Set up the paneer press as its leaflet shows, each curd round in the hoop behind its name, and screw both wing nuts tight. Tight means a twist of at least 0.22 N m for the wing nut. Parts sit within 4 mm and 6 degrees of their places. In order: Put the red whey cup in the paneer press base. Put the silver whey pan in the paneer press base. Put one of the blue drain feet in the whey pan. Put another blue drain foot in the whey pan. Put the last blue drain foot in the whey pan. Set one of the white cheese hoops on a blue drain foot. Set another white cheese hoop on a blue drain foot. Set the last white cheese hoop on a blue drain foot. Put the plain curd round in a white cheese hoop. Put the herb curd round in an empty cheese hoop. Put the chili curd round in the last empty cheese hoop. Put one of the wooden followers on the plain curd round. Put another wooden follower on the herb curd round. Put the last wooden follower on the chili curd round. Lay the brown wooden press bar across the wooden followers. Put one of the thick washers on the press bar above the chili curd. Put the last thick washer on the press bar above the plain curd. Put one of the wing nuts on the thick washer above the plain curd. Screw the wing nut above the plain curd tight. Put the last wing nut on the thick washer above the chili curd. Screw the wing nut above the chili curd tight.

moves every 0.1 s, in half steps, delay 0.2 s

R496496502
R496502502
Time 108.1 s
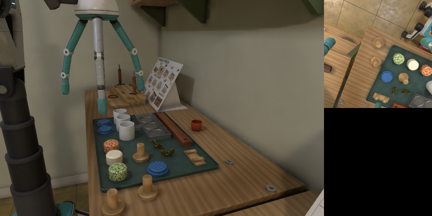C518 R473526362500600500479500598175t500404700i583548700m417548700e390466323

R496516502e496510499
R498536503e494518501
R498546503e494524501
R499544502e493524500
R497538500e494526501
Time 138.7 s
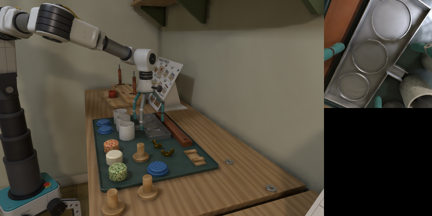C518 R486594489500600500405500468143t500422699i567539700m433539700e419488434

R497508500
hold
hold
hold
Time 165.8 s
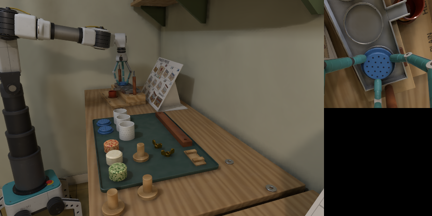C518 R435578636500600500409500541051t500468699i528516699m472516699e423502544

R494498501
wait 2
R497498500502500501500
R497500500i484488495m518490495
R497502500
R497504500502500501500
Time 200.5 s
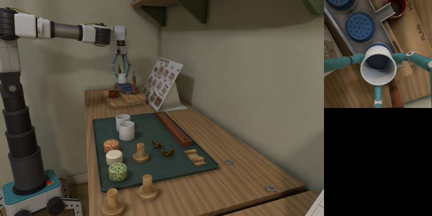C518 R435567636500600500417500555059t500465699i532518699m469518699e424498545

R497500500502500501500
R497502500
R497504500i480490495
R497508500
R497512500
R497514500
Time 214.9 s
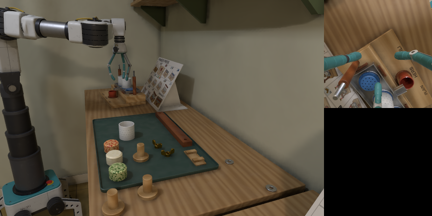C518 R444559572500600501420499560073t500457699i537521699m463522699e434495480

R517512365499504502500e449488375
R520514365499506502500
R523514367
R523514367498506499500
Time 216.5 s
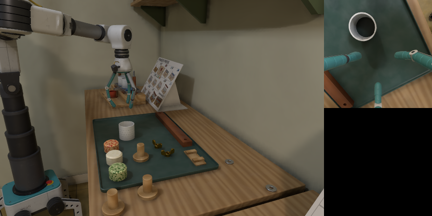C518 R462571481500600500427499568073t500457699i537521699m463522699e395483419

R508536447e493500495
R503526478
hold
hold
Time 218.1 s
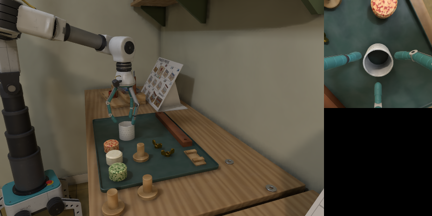C518 R467582464500600500428500569073t500457699i537521699m463522699e391483417

R496518502
R496510502t500502500i498499500m502499500
R497506500t500504500i496498500m504497500
R497502500t500505500
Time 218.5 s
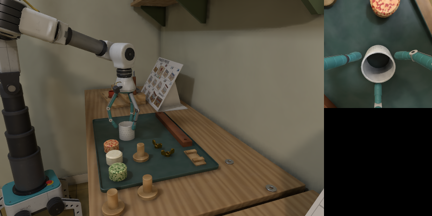C518 R466587464500600500428500569073t500457699i537521699m463522699e392483418

R497500500t500504500i496498500m504497500
Rt500504500i496498500m504498500
Rt500504500i496498500m504498500
Rt500501500i499499500m502499500
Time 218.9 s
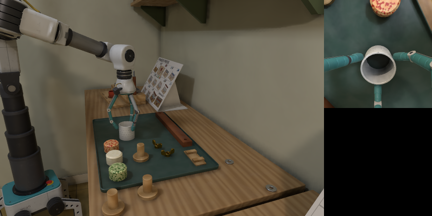C518 R466588464500600500428500569063t500462699i533519699m467518699e392483418

Rt500505499i492495498m508496498
Rt500511498i485491497m515492497
Rt500514497i482489495m518490495
Ri482490496m517490496
R496490502
R495474504
R489454522
R481436551
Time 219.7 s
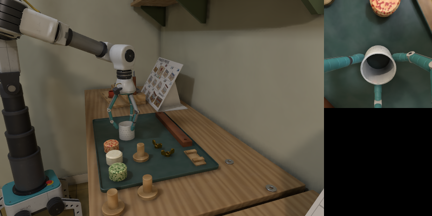C518 R466588464500600500428500569059t500465699i532519699m469518699e392483418

R471428582500496500500
R467430606
R463438618500494500500
R459444623
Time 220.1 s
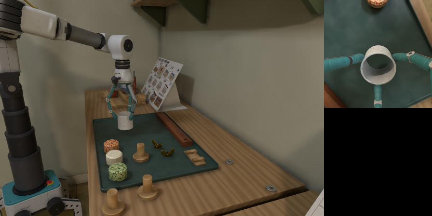C518 R464578473500600500427500569059t500465699i532519699m469518699e392483417

R458450625500496500500
R457452626500496500500
R459454628500494500500
R459454628
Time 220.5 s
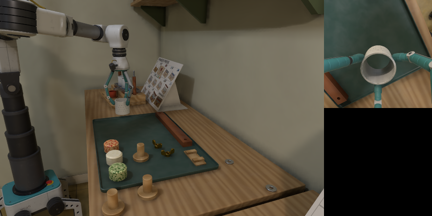C518 R457569493501600500426501567059t500465699i532519699m469518699e398485422

R459456628500494503500
R459456628e570516571
R463456628502494501500
R468454629
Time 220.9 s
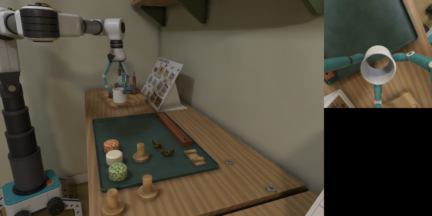C518 R451562515500600500424501564059t500465699i532519699m469518699e409489431

R470454628500494500500
R474454631i483489496
R478454631500494500500
R484454633
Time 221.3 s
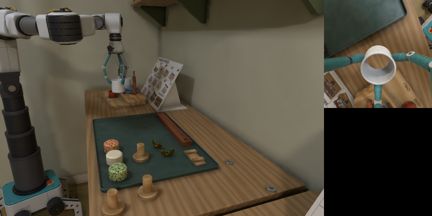C518 R445555537500600500422500562059t500465699i532519699m469518699e421491446

R490454632500494500500e548494622
R499452634e540486627
R508454631501496498500
R516456629501496498500
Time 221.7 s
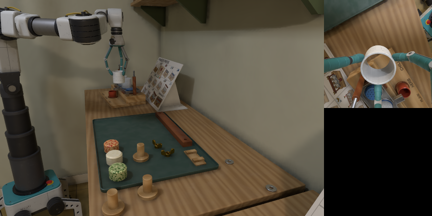C518 R443547559500600499420500560059t500464699i532518699m469518699e431492468

R528466627501494498500
R536480626
R537514614501496498500
R531556595501496498500
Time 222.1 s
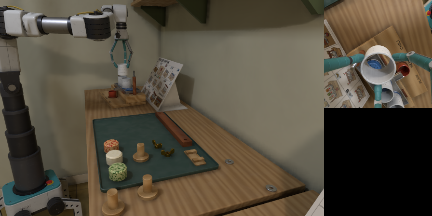C518 R447541581500600499418500558059t500464699i532518699m469518699e436489490

R523592568e497534557
R514614542
R508610520
R501586508
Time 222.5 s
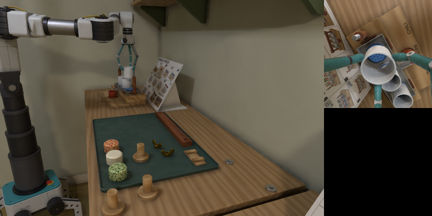C518 R452551597500600499417500556059t500464699i532518699m469518699e436491507

R499554502
R497526500
hold
hold
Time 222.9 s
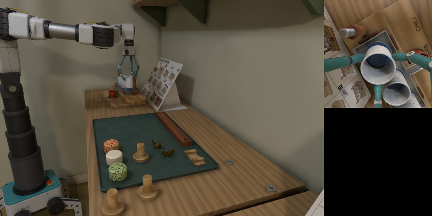C518 R453565598500600499417500556059t500464699i532518699m469518699e435498509

hold
hold
hold
R496498499
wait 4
R497500498
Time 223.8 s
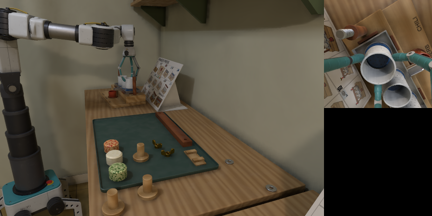C518 R453566598500600500417500556059t500464699i532518699m469518699e435499508

R497502498500500503500
R497506500
R497508500
R496512502
R497514500
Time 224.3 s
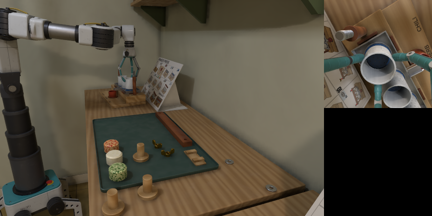C518 R453567598499600500417499556059t500464699i532518699m469518699e435499508

R497514500
R497510500
R497506500t500509498i487491497m513493497
Rt500503499i496497499m504498499
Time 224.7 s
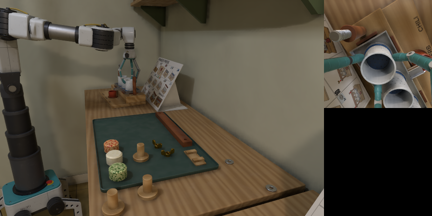C518 R453569598499600500417499556059t500464699i532518699m469518699e435501508

Rt500499500i500501500m499500500
Rt500499500i501501500m499501500
Rt500498500i501501500m498501500
Rt500498500i502501500m498501500
Rt500497500i503502500m497501500
Rm497502500
Rt500498500
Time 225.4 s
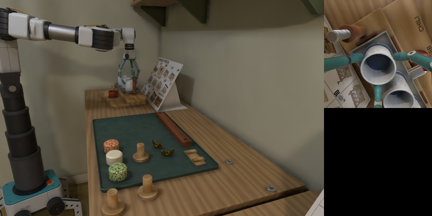C518 R453570598499600500417499556064t500462698i534520699m467519699e435501508

Rt500498501m498501500
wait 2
R496482499
R496460499
R495424497
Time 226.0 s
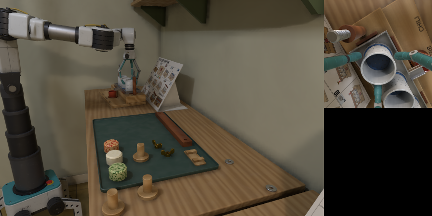C518 R453570598499600500417499556071t500458699i536521699m464521699e435501508

R496396492
R494376481e505444489
R491370467498502499500t500503500i498498500m502499500e505442476
R487378442498504499500i497498500m503498500e504440449
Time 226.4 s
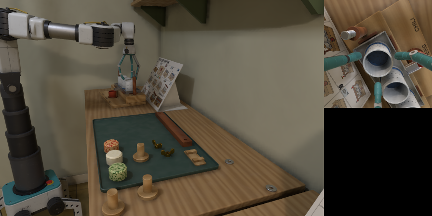C518 R453560598499600500417499556071t500458699i536521699m464521699e435497508

R485398418t500507499i491494499m509495499e503436423
R483436392500506500500t500501500i500500501m500500501e499450394
R482472377499506502500t500506499i494496499m506497499
R480506368499508502500t500498501i503502501m497502501
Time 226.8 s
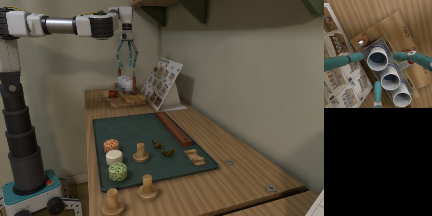C518 R452540589500600500418500557063t500462699i533519699m467519699e436487501

R483522365499508502500
R484530366499508502500
R487532366499508502500t500499500
R492532367499508502500
